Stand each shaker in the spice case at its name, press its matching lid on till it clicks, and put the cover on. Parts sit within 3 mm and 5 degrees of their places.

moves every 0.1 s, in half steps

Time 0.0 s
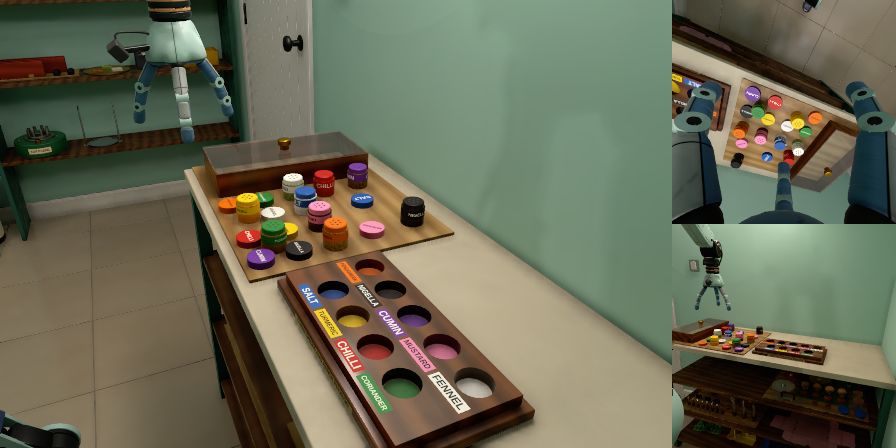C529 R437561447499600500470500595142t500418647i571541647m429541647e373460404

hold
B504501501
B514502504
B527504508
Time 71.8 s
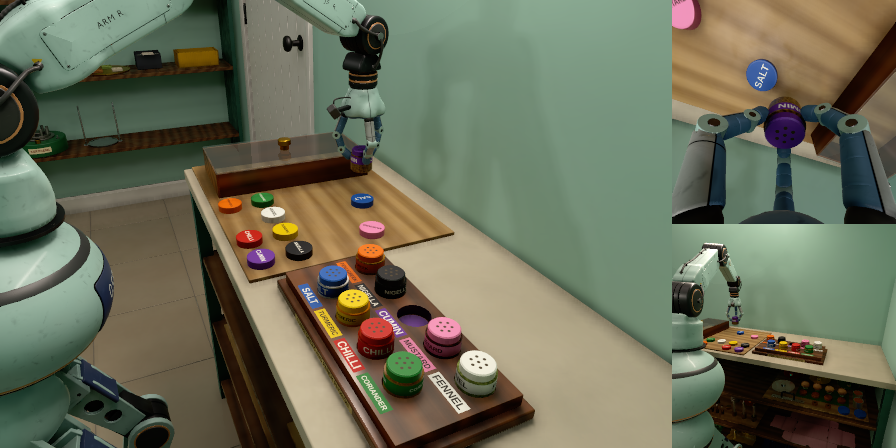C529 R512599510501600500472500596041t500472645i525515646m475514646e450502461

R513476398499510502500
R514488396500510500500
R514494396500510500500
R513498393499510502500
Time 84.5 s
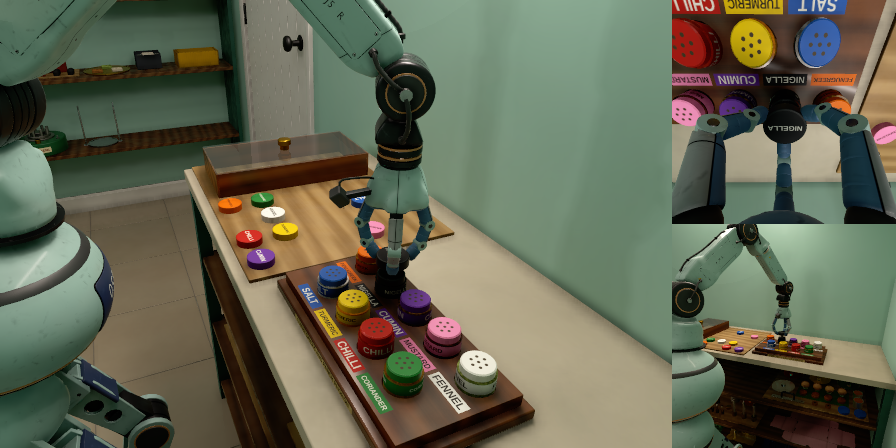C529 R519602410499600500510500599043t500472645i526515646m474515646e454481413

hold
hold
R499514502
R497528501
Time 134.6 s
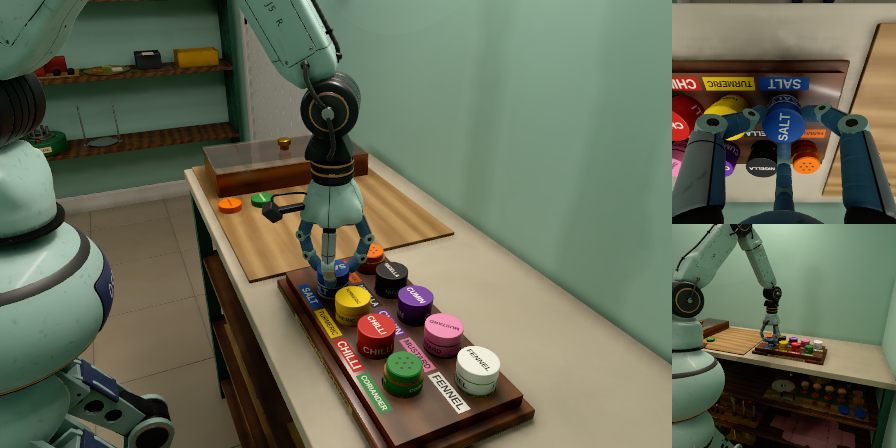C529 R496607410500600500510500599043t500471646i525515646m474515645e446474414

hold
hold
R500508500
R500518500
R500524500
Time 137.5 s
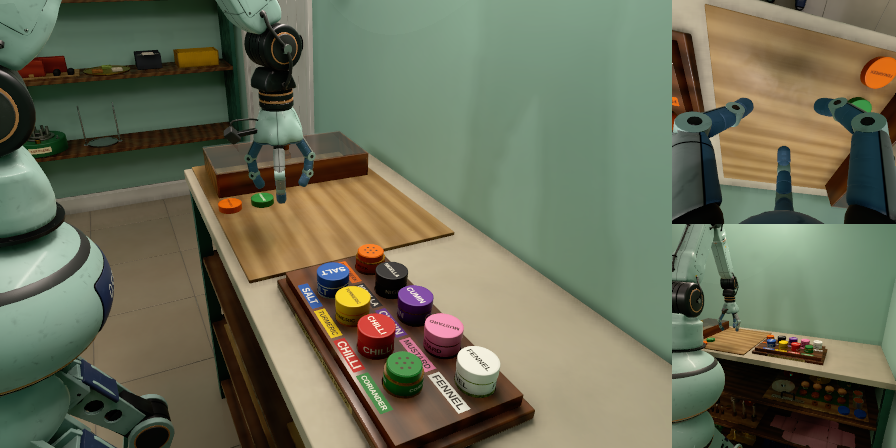C529 R472598467500600499490501600077t500453646i540523647m460523646e429466437

R457502595502490501500
R459506596502490501500
R457514595502490501500
R460530589502490501500
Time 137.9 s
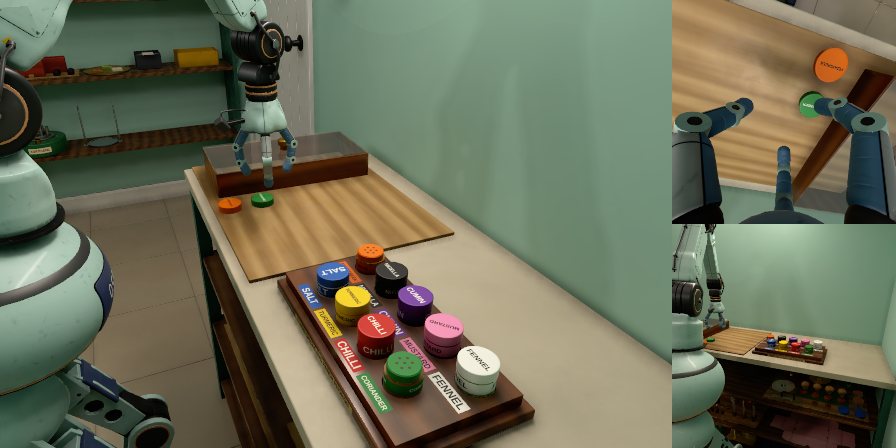C529 R461601490500600499482501598077t500453646i540523647m460523646e427469447

R465546579502490501500
R477550553502490501500
R489544524
R497528507
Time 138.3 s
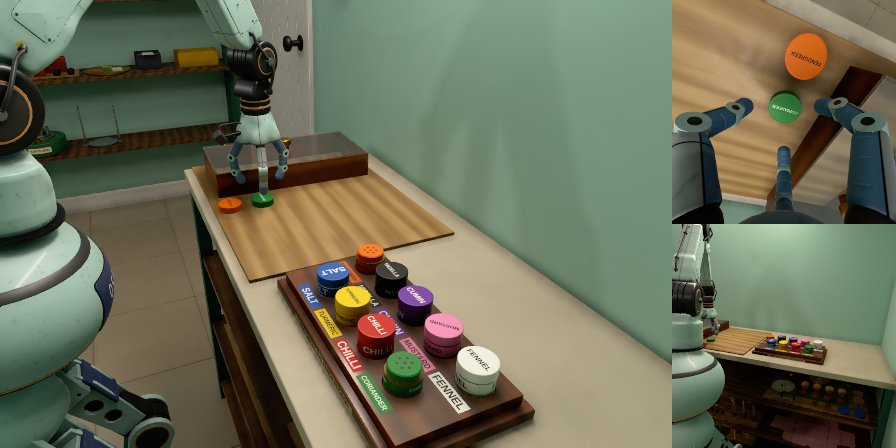C529 R457611499500600499476500597077t500453646i540523647m460523646e429477458

hold
R500500500501498498500
hold
hold
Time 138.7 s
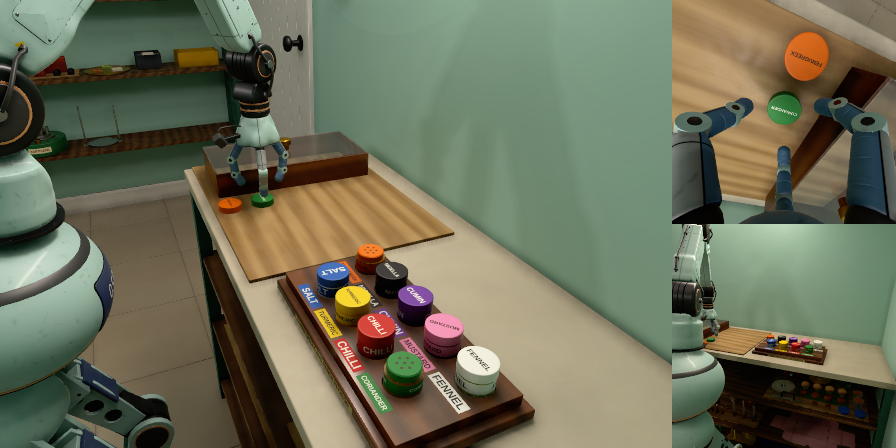C529 R457611500500600500476500597077t500453646i540523647m460523646e429477458

R501522498t500506500i495497500m505497500
R503542499t500512500i490494500m510494500
R503542499t500512500i490494500m510494500
R500532500t500511500i490494500m510494500
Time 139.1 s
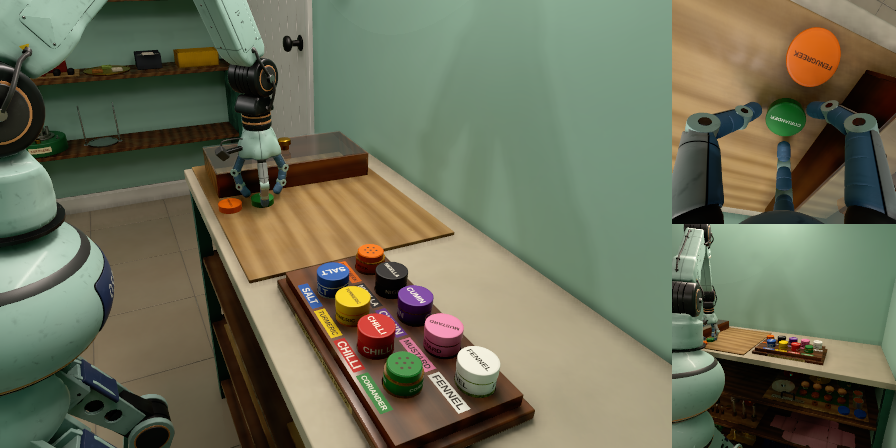C529 R457618499500600500476500597059t500463646i533519647m467519647e431481461

R500518500t500508500i493496500m507496500
R500508500t500506499i492495498m508495498
Rt500514495i481489492m519489492
Rt500522491i471483485m529484485
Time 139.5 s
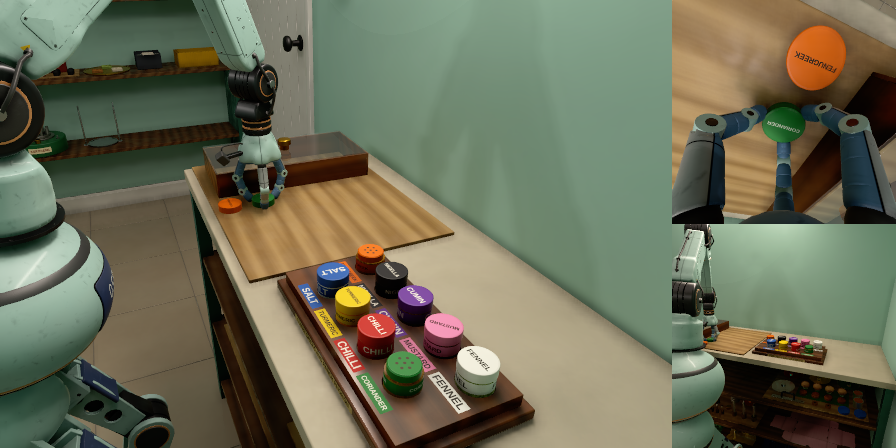C529 R457620499500600500476500597044t500470646i526515646m474515646e432483462

Rt500523490i471483484m529484484
hold
R500496500m527484485
R500480500
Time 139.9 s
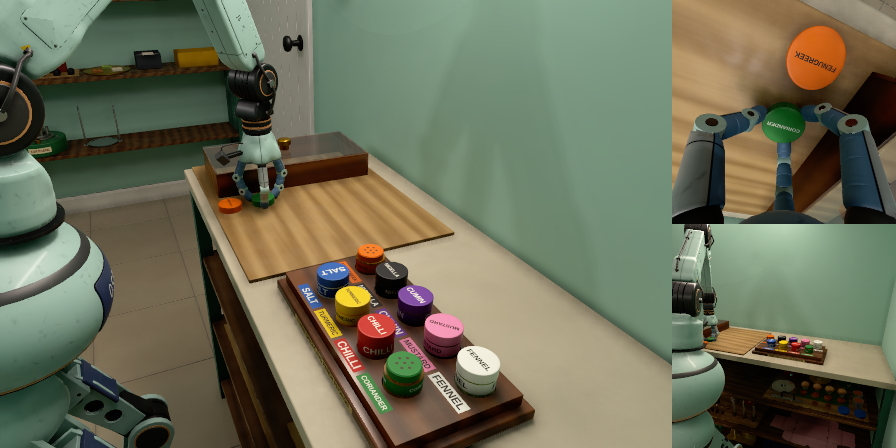C529 R457619499500600500476500597043t500470646i525515646m475515645e432483462

R503458495
R509438476500502500500
R520428454499504502500
R532436433499506502500
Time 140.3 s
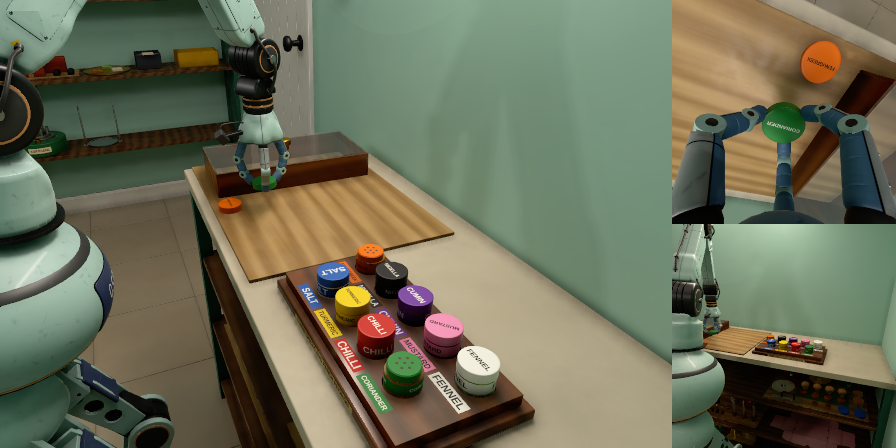C529 R460606492500600500478500597043t500470646i525515646m475515645e429474454

R537456416500506500500
R541476409500508500500
R543486405500508500500
R543492403498506499500
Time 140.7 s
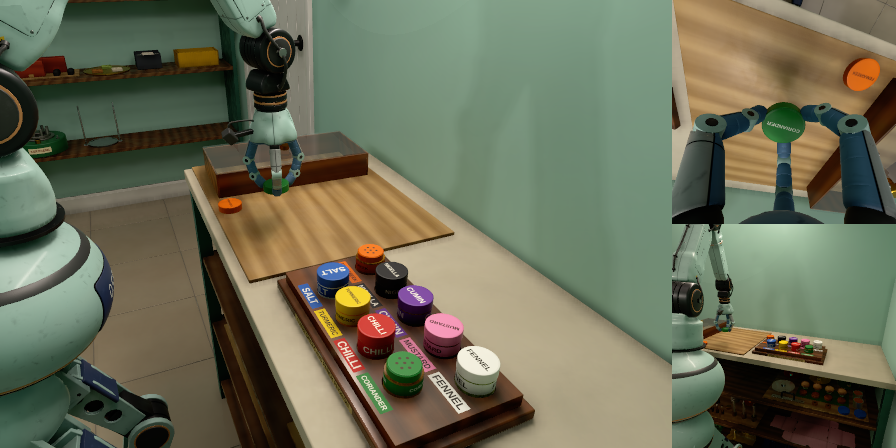C529 R469601472500600501483499599043t500470646i525515646m475515645e429468441

R543498403498506499500
R543500405497508501500
R543500403498508499500
R544500401498506499500
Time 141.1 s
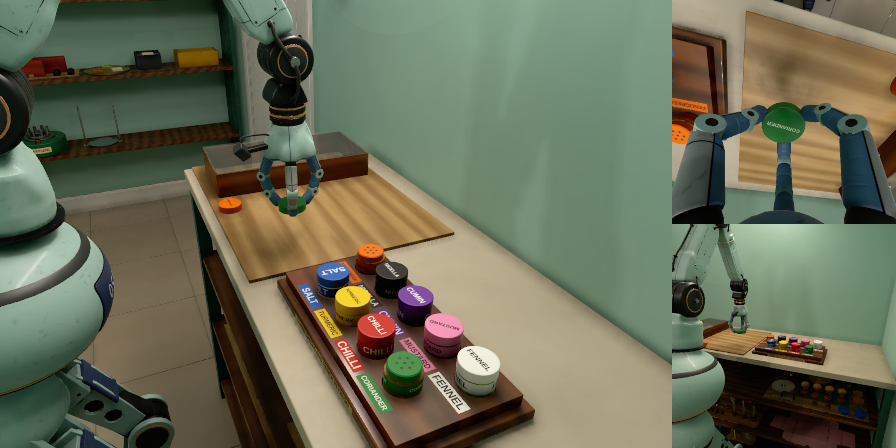C529 R479600451500600501488499599043t500470646i525515646m475515645e433467432

R542500402498506499500
R543500405498508499500
R543500405498506499500
R543502405498506499500
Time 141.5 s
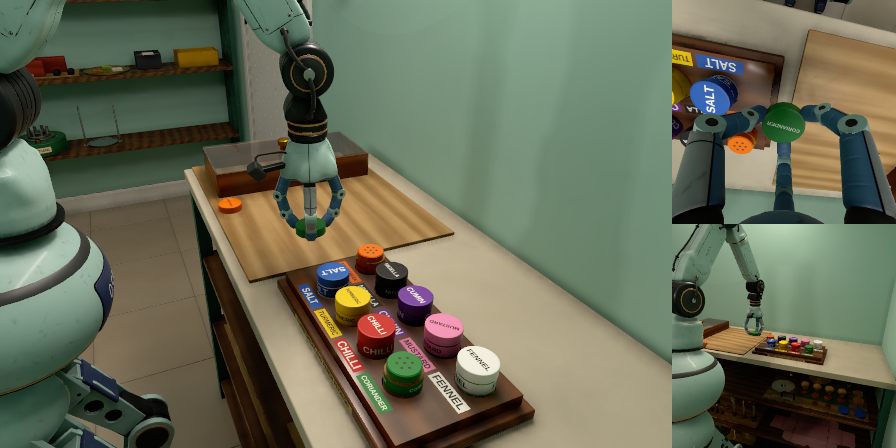C529 R488600430500600501493499600043t500470646i525515646m475515645e437467423

R542502402498508499500i473483484m526483485
R542500402498508499500
R543500405498506499500
R542500402497506501500
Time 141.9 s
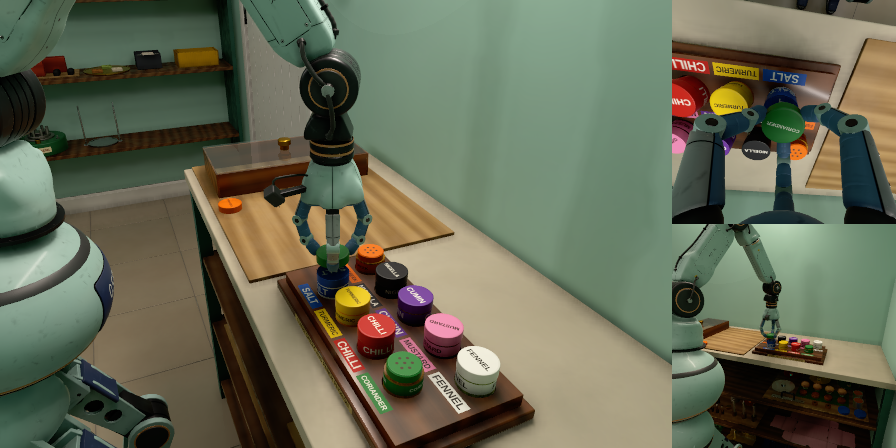C529 R497601408500600501498499600043t500470646i525515646m475514645e442470414

R542500402498508499500
R543500405498508499500
R543500405498506499500
R542500402498506499500
